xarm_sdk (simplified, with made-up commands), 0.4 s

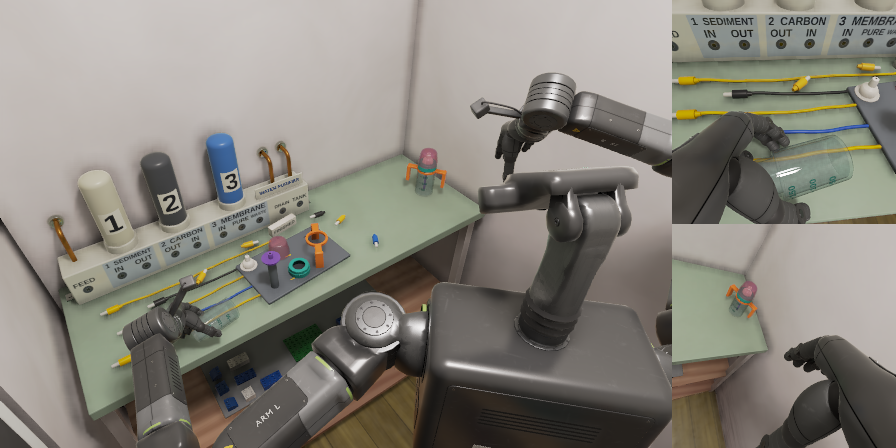R 434 7 1195, 0 0 -100, 100 0 0, 96, tips 15 -12 123, 21 106 124, 4 106 125, -13 107 122, -28 104 102. L 157 610 893, 40 -43 -81, -54 -82 17, 67, tips 15 -6 125, 24 -88 125, 6 -88 126, -10 -40 66, -21 -39 60. Base. Camera -383 198 1703, 75 15 -65, 19 -98 -1
right.set_servo_cartesian([434.5, 7.4, 1195.3, -179.9, 0.2, 90.1])
right.set_gripper_position(850)
right.move_thumb(15.0, -12.1, 123.1)
right.move_index(21.1, 105.6, 124.2)
right.move_middle(4.0, 106.3, 125.3)
right.move_ring(-12.5, 106.7, 121.6)
right.move_little(-28.1, 104.4, 102.2)
left.set_servo_cartesian([156.7, 610.2, 893.3, 168.2, -34.3, -26.8])
left.set_gripper_position(594)
left.move_thumb(15.2, -5.9, 124.6)
left.move_index(23.7, -87.7, 125.4)
left.move_middle(6.2, -88.1, 125.8)
left.move_ring(-9.9, -40.2, 66.0)
left.move_little(-21.4, -39.3, 59.8)
base.move(0.0, 0.0, 0.0)

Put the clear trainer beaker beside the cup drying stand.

right.set_servo_cartesian([434.4, 7.5, 1195.3, -179.8, 0.2, 90.1])
right.move_thumb(14.9, -12.0, 123.1)
left.set_servo_cartesian([156.8, 610.4, 893.2, 168.2, -34.3, -26.8])
left.set_gripper_position(453)
left.move_thumb(15.2, -15.4, 124.6)
left.move_index(23.7, -76.8, 125.4)
left.move_middle(6.2, -77.3, 125.3)
left.move_ring(-9.9, -40.2, 66.2)
left.move_little(-21.2, -39.2, 59.3)
base.move(-0.1, -0.1, 0.0)
